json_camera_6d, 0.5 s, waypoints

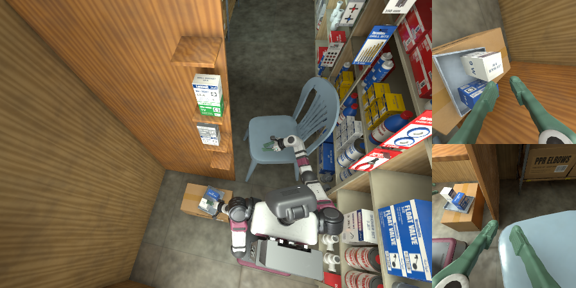R 340 24 1379, -66 21 72, 41 -70 58, 22. L -41 426 1433, -63 1 77, -70 -44 -56, 22. Camera 1888, -11 -46 -88
{"right": {"position": [0.340, 0.024, 1.379], "rotation": [-0.625, -0.681, -0.382, 0.409, -0.703, 0.582], "gripper": 0.022}, "left": {"position": [-0.041, 0.426, 1.433], "rotation": [-0.337, 0.897, -0.286, -0.698, -0.442, -0.564], "gripper": 0.022}}

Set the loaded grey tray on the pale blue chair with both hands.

{"right": {"position": [0.345, 0.051, 1.388], "rotation": [-0.651, -0.645, -0.401, 0.354, -0.725, 0.591], "gripper": 0.022}, "left": {"position": [-0.053, 0.441, 1.413], "rotation": [0.091, 0.994, 0.053, -0.783, 0.104, -0.613], "gripper": 0.022}}
